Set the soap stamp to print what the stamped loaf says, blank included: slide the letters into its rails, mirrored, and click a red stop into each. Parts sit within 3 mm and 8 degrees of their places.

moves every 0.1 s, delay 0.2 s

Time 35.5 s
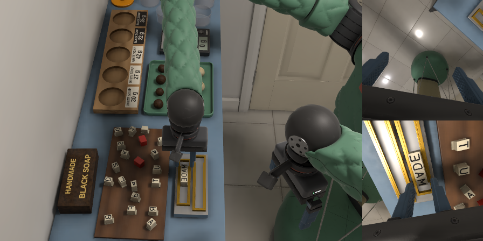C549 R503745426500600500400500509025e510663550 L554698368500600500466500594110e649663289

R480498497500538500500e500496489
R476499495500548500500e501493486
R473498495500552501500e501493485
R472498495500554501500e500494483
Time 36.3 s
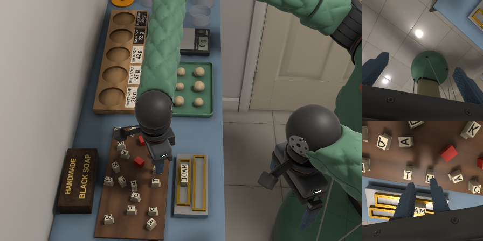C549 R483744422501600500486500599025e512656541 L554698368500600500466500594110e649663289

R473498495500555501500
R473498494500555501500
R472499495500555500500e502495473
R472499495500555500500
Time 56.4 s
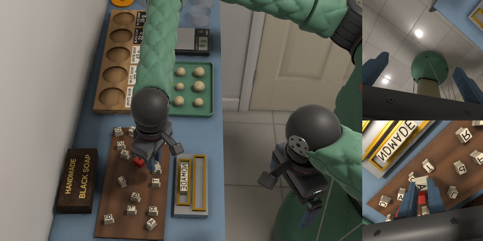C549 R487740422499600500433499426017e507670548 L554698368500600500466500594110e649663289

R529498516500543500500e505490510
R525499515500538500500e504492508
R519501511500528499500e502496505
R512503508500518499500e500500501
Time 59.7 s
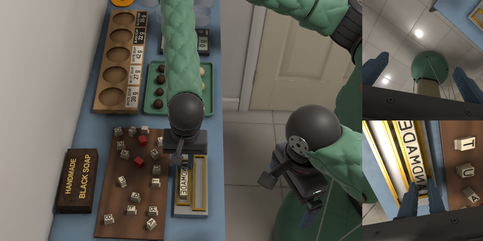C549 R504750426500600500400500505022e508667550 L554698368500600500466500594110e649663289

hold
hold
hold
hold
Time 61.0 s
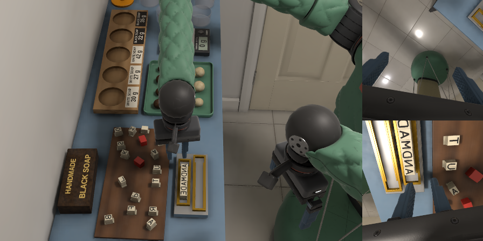C549 R495744434500600500402500479028e510669560 L553698368500600500466500594110e649663289

R466499530500470500500
R466500531500470501500
R466500531500470501500
R468498529500472500500
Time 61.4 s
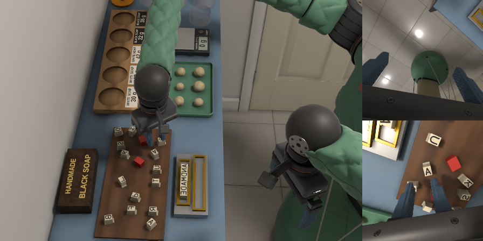C549 R481744447501600500420500439028e512674570 L554698368500600500466500594110e649663289

R472499526500475500500
R481506519500482501500e499510504
R488511512500489501500e498508500
R495508505500494500500
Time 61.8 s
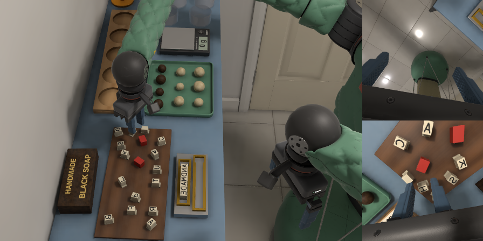C549 R468745459500600499449500414028e513679578 L553698368500600500466500594110e649663289

R499503502
hold
hold
hold
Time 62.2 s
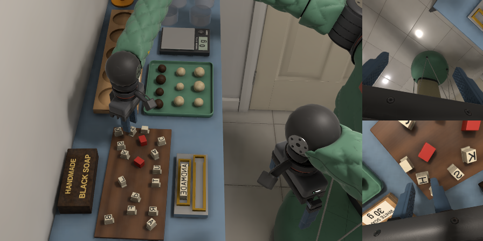C549 R466748461501600499456500410028e513680578 L553698368500600500466500594110e649663289

hold
R501498500
hold
R501498500
hold
R501499500
hold
R501502500
R501506500
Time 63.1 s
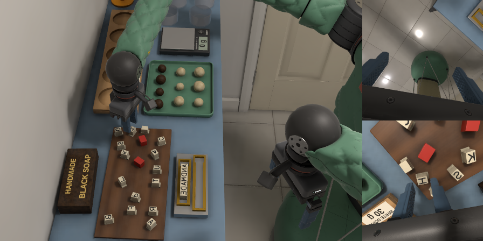C549 R466748460500600500456500410028e513680578 L553698368500600500466500594110e649663289

R501510500
R501511500
R501507501
R501502501
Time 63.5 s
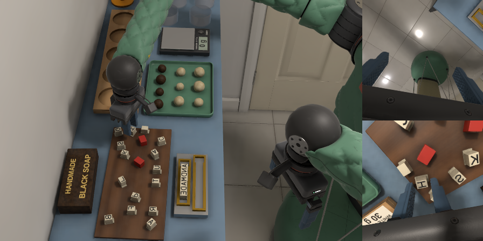C549 R466752460500600500456500410028e513682578 L553698368500600500466500594110e649663289

hold
R501498500500500500472
hold
hold
hold
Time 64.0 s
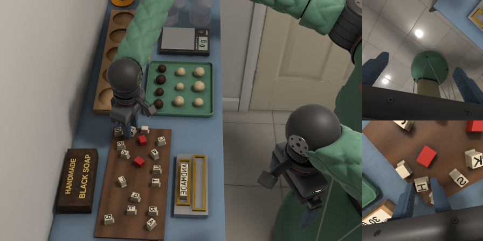C549 R466753460500600500456500410027e512682577 L554698368500600500466500594110e649663289

hold
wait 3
R501486501
R502474501500501501500
R506470497500505501500e500487492
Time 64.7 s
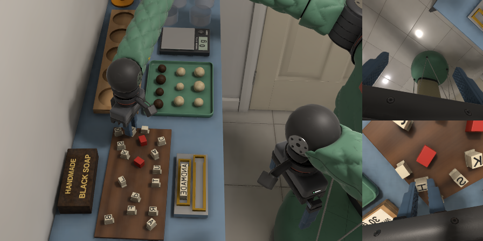C549 R466753460501600500456500410017e513682578 L553698368500600500466500594110e649663289

R513476492500510500500
R522483484500518500500
R531490478500526499500
R538495473500533499500e495489476
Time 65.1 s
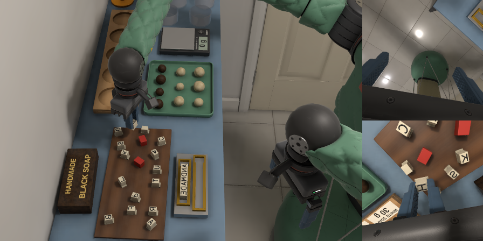C549 R470742458500600499447499415017e513676576 L554698368500600500466500594110e649663289

R542498471500535500500e496486474
R545498469500537500500e495486470
R544498469500537500500e495488469
R539498472500535500500e496488470
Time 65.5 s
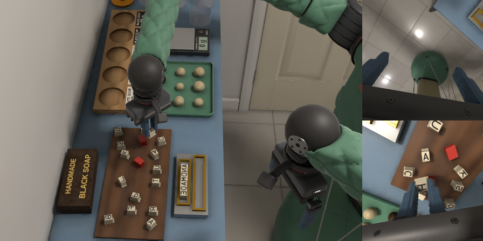C549 R486741445500600500413500450017e512669567 L553698368500600500466500594110e649663289

R535500476499530500500e497490472
R526501483499522499500
R517503490499514499500
R508507496500508500500
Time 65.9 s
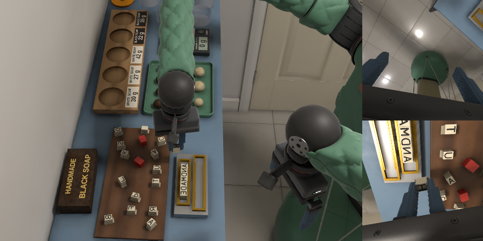C549 R501741433500600500400500495017e511663557 L554698368500600500466500594110e649663289

R503508499
R501505501
R501501501
hold
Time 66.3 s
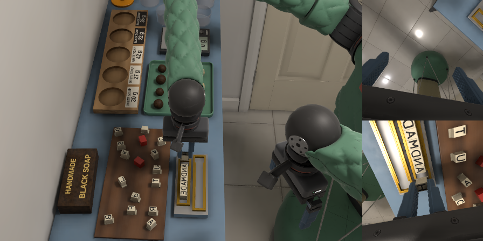C549 R504744431500600500400500505017e511664555 L553698368500600500466500594110e649663289

hold
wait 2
R500499502
hold
R500499502
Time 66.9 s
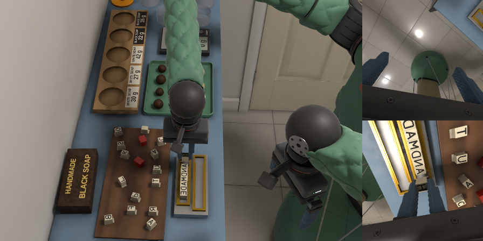C549 R504744431500600500400500505017e511664555 L554698368500600500466500594110e649663289

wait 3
R501500501
R501502501
R501504502
R501504502
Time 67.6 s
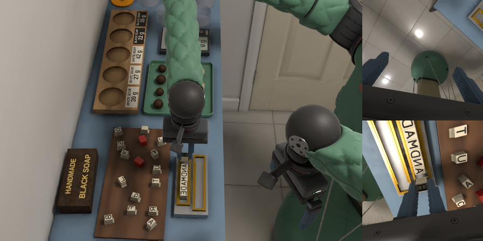C549 R504745431500600500400500505017e510665555 L554698368500600500466500594110e649663289

R500504501
R500505501
R501505501
R501505502
